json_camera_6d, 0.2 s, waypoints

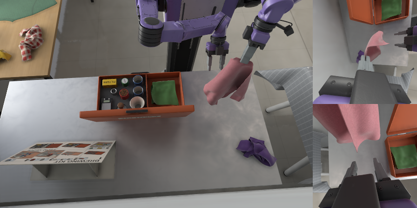R 289 -182 1037, 5 84 55, -100 9 -3, 50. L 329 -167 780, -16 68 72, 26 -67 70, 3. Base. Camera 1111, -1 -40 -92
{"right": {"position": [0.289, -0.182, 1.037], "rotation": [0.076, 0.543, -0.836, -0.996, 0.085, -0.035], "gripper": 0.050}, "left": {"position": [0.329, -0.167, 0.780], "rotation": [-0.953, -0.294, 0.073, 0.260, -0.670, 0.695], "gripper": 0.003}, "base": [0.000, 0.000, 0.000]}

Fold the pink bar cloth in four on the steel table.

{"right": {"position": [0.313, -0.178, 1.032], "rotation": [-0.062, 0.529, -0.846, -0.997, -0.063, 0.034], "gripper": 0.050}, "left": {"position": [0.328, -0.167, 0.779], "rotation": [-0.953, -0.292, 0.079, 0.263, -0.671, 0.694], "gripper": 0.000}, "base": [0.000, 0.000, 0.000]}
